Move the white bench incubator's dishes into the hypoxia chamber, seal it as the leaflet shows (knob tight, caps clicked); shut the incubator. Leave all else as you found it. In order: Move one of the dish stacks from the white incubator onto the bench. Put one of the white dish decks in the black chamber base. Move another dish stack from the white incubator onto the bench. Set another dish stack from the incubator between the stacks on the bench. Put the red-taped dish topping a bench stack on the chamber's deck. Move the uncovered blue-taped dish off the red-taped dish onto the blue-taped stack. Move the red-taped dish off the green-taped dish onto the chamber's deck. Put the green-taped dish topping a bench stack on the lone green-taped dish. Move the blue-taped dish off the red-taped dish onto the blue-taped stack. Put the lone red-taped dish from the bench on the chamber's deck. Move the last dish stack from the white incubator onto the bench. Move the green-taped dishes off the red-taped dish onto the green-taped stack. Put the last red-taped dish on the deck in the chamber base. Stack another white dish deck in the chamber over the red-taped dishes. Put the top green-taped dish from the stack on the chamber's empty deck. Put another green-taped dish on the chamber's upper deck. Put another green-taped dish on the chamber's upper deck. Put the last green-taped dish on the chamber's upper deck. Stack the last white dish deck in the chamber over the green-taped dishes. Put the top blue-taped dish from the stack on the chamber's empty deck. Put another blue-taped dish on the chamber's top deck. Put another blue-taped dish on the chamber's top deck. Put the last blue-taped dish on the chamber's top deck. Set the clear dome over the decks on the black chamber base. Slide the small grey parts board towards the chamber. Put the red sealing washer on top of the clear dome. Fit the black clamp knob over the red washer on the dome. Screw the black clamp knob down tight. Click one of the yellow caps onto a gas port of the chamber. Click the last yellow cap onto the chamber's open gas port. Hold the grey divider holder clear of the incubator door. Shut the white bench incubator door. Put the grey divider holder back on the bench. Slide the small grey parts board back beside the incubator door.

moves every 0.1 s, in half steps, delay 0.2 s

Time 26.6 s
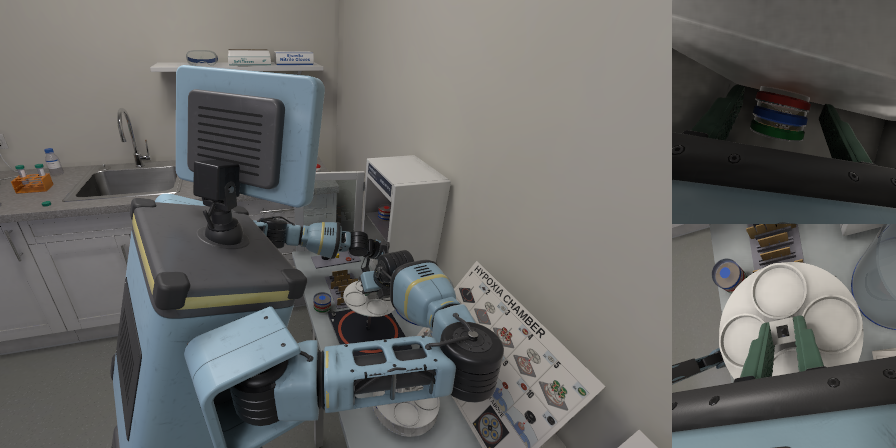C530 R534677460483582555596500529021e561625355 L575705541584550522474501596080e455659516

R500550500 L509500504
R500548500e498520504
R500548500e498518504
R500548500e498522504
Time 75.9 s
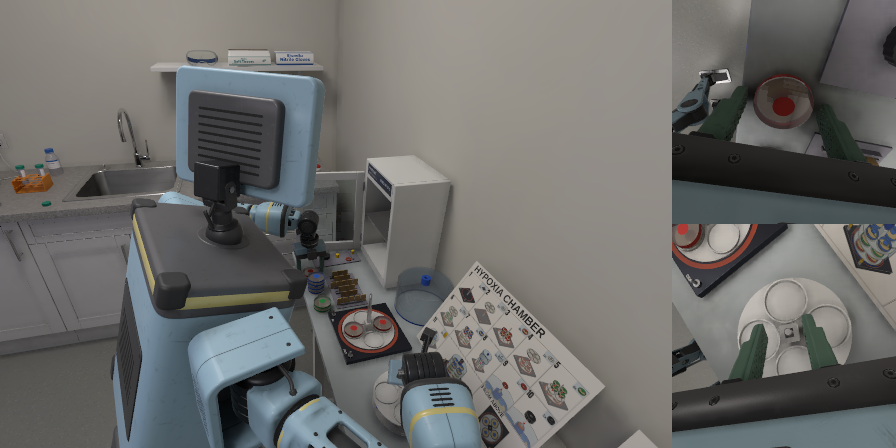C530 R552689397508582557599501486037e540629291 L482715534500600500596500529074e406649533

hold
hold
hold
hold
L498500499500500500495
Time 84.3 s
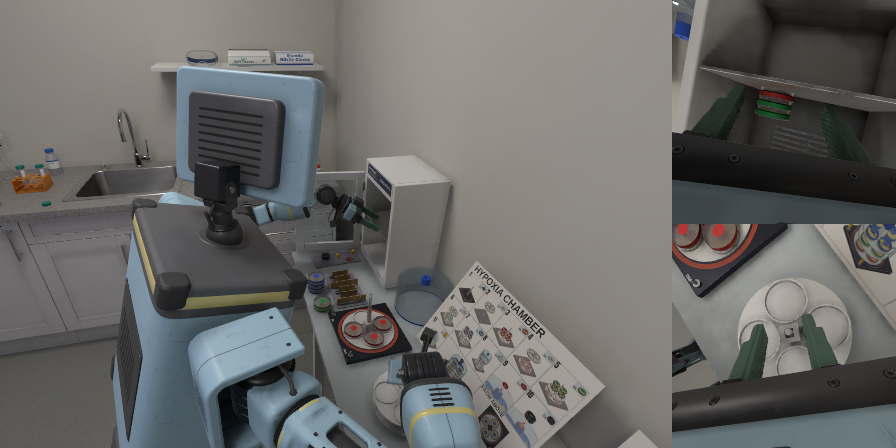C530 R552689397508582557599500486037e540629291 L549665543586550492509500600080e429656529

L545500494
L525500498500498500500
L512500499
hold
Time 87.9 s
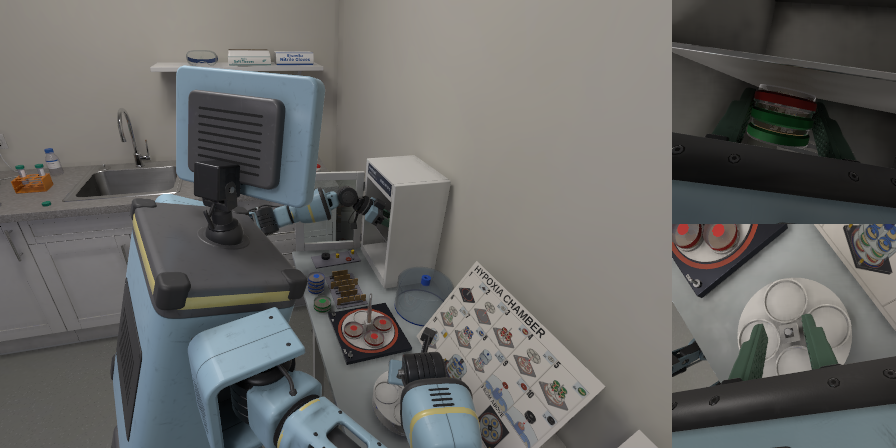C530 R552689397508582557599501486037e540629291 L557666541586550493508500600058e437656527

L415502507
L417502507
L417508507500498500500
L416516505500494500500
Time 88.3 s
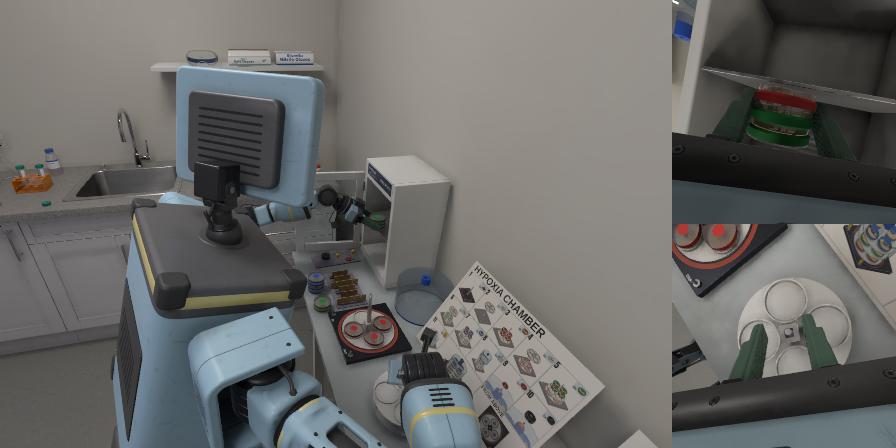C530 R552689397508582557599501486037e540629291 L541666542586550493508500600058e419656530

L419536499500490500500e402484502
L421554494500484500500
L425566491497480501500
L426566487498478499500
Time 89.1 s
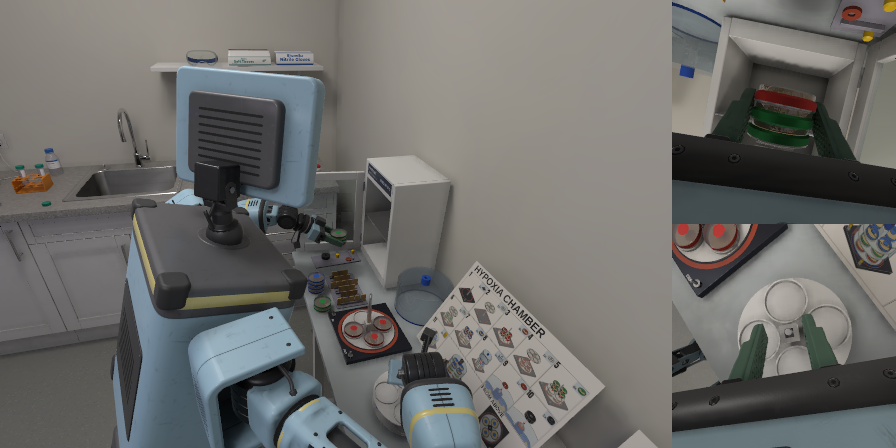C530 R552689397508582557599501486037e540629291 L505687540585550515483500599058e382650527

L438558491498480499500e455510474
L437558493498480499500
L442560492500480500500
L452560495502484501500
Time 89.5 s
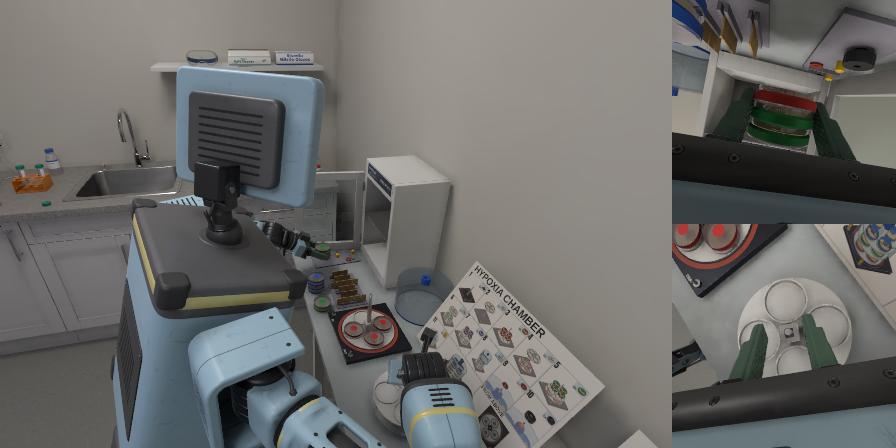C530 R552689397508582557599501486037e540629291 L492699537583550526469501595058e372652522

L468554498500490500500
L485544499499494502500
L496530498
L500514500
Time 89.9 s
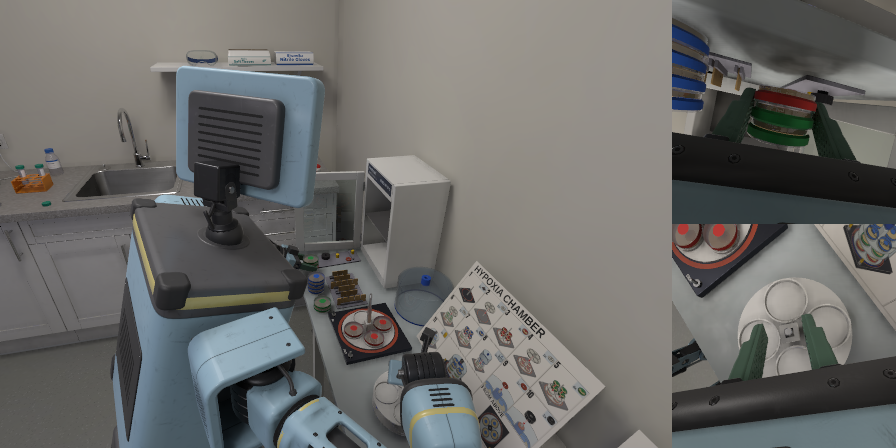C530 R552689397508582557599501486037e540629291 L484710536580550533462500592058e367662514

hold
hold
hold
L500502500
L500506500
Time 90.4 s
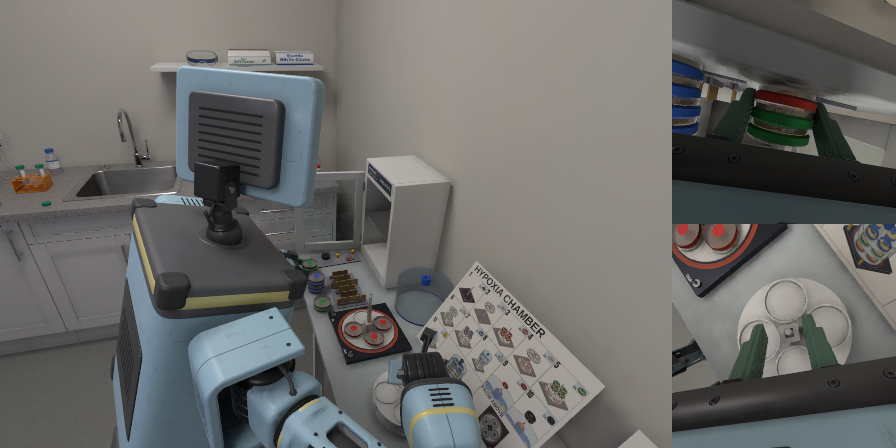C530 R552689397508582557599501486037e540629291 L484712536580550533461500592058e367663513

L500508500
L500508500
L500508500
L500500500
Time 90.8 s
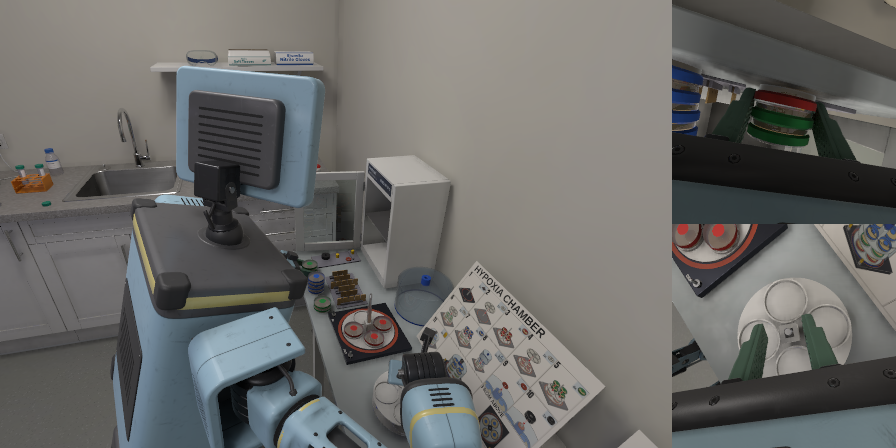C530 R552689397508582557599501486037e540629291 L484713536580550533461500592058e367664513

hold
hold
hold
hold
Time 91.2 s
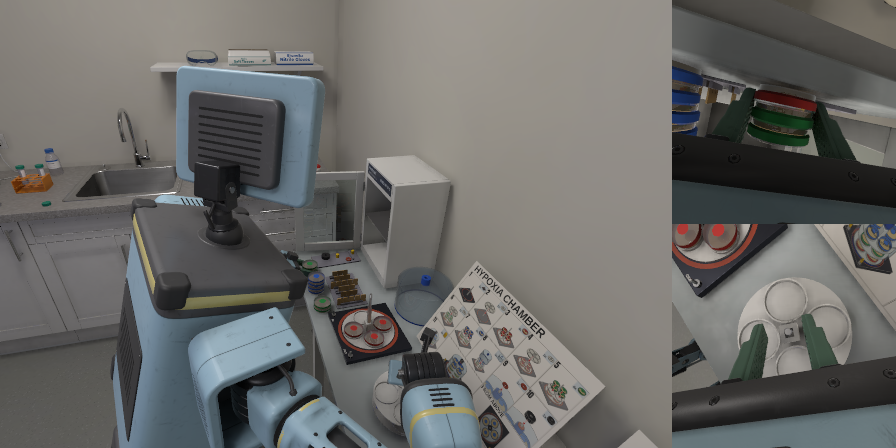C530 R552689397508582557599501486037e540629291 L484713536580550533461500592058e367664513

hold
L500500500500500500516
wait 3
L498500499
L497494496496504509500
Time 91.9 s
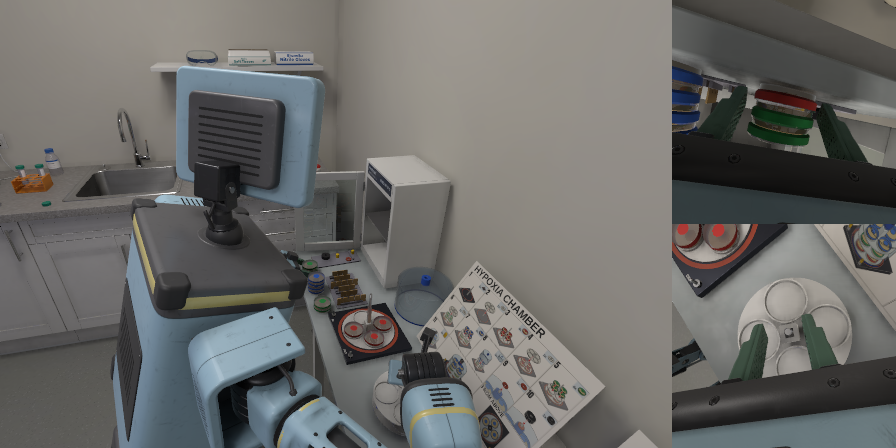C530 R552689397508582557599501486037e540629291 L484713536580550533461500592074e367664513

L495486496492506523500
L494482495489508528500
L491482496487508532500
L491482496489508532500
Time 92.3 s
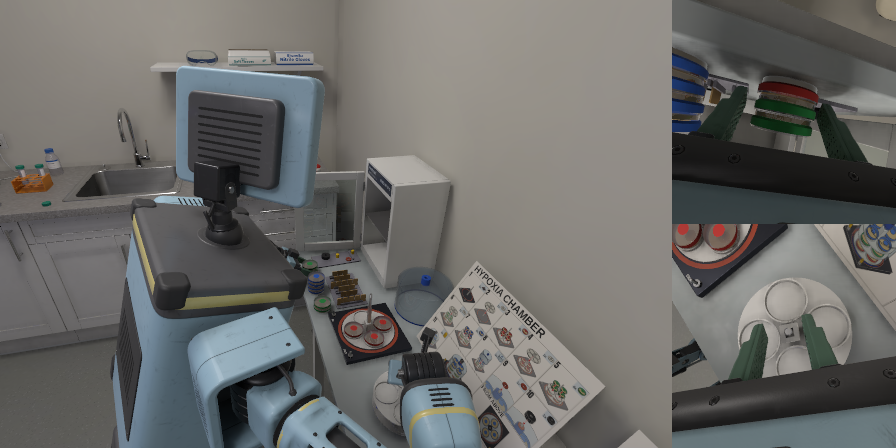C530 R552689397508582557599500486037e540629291 L483711536574562528465500594074e370652521

L491480496489510532500
L489482495489510532500
L491482496489510532500
L495484496491510533500
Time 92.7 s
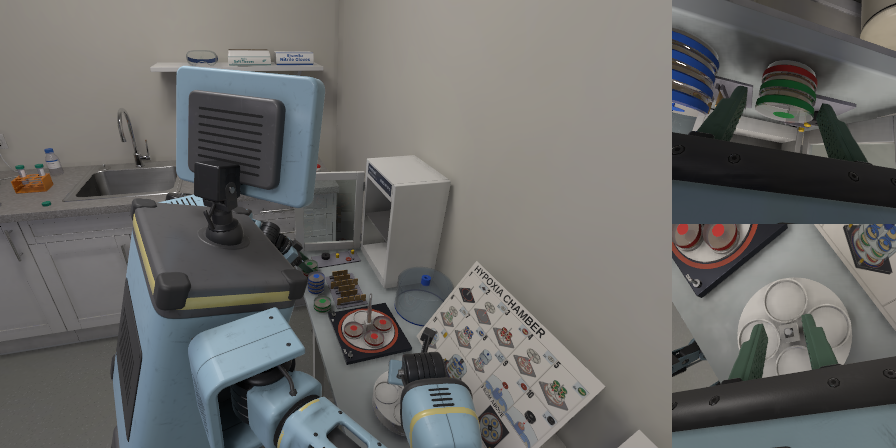C530 R552689397508582557599501486037e540629291 L481707535558579519470500595074e375643526

L497482496491510533500
L499484497491508533500
L501484498493508534500
L504486500493508534500
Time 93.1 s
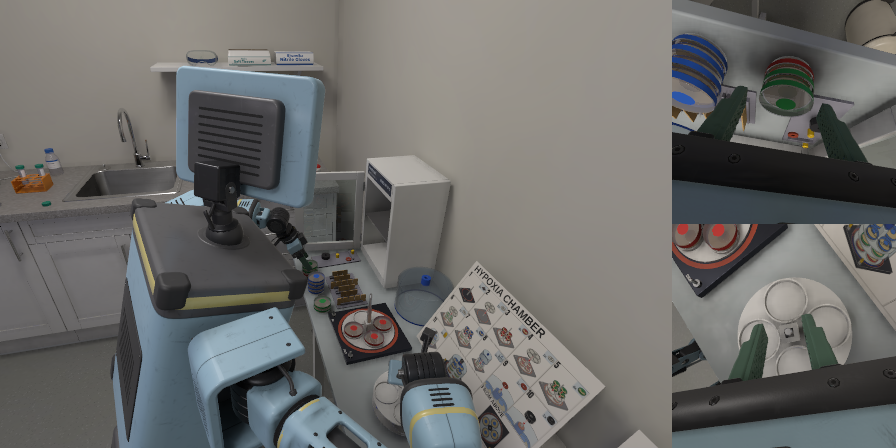C530 R552689397508582557599501486037e540629291 L480703534535593508477500597074e383649528

L507486503494508532500
L509488504494508531500
L510490502496508527500
L507494503499504517500
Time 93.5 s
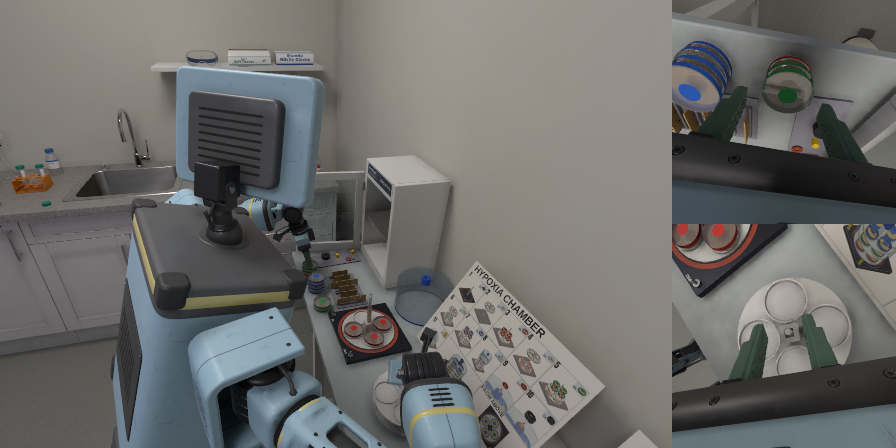C530 R552689397508582557599500486037e540629291 L481700535515599502482500598074e397656530

hold
hold
L498500499500500500500
hold
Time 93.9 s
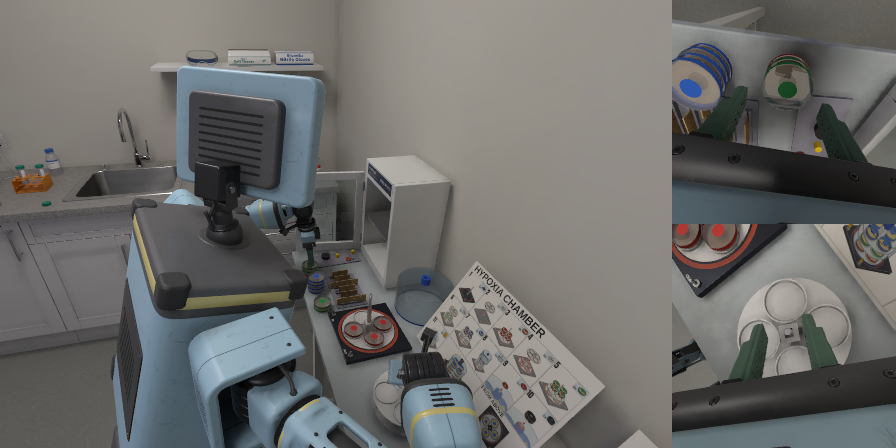C530 R552689397508582557599501486037e540629291 L482699535507600501484500599074e403657530

Le497486505
L502500501e497470512
Le496462514
Le497462512
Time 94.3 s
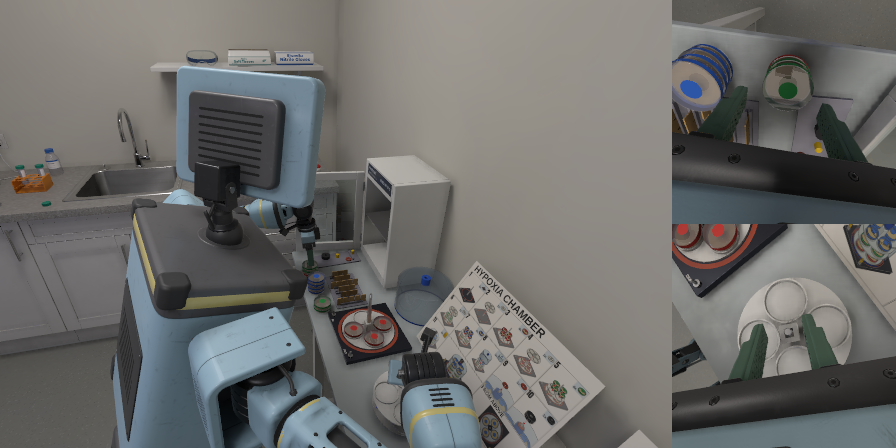C530 R552689397508582557599501486037e540629291 L482699535507600501484500599074e402654531

L501498498e498462510
Le498464510
Le498466508
Le499470506
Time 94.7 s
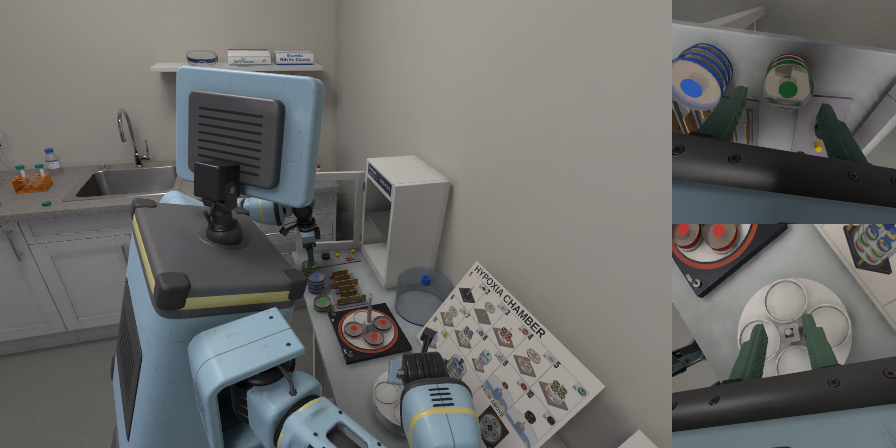C530 R552689397508582557599501486037e540629291 L482699535507600501484500599074e402646533

Le499468506
Le502470505
Le502472505
Le500472504
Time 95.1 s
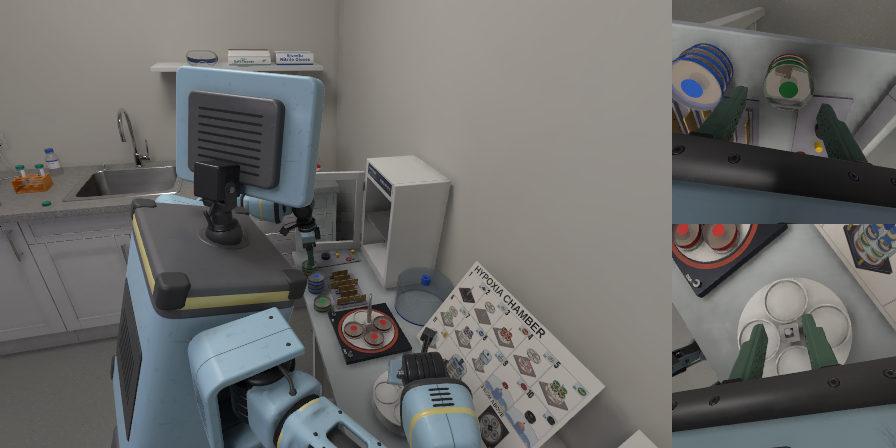C530 R552689397508582557599500486037e540629291 L482699535507600501484500599074e402640535

Le503472504
hold
hold
hold
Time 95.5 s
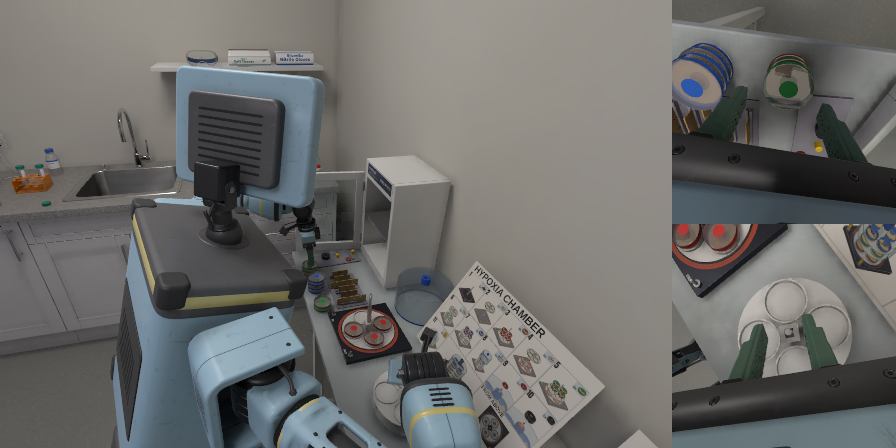C530 R552689397508582557599501486037e540628291 L482699535508600501484500599074e402634535

hold
L496518503
L493536506
L496546505
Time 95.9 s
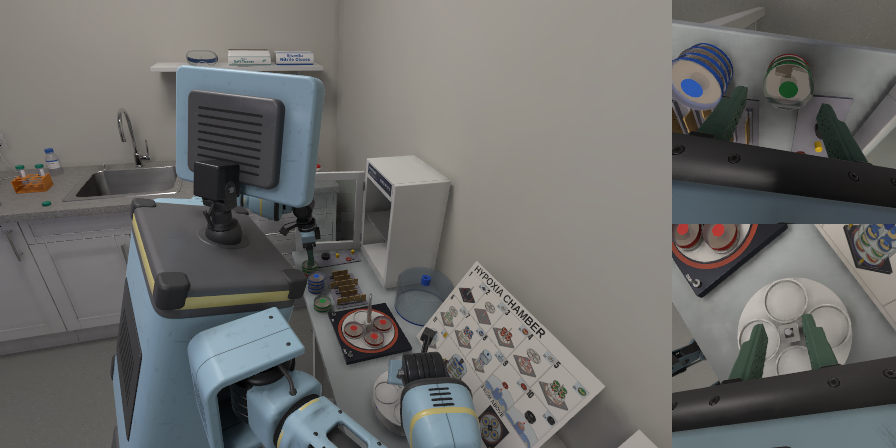C530 R552689397508582557599501486037e540629291 L482700535508600501484500599074e402635535

L499544502e506508501
L500536500
L500524500
L500512500
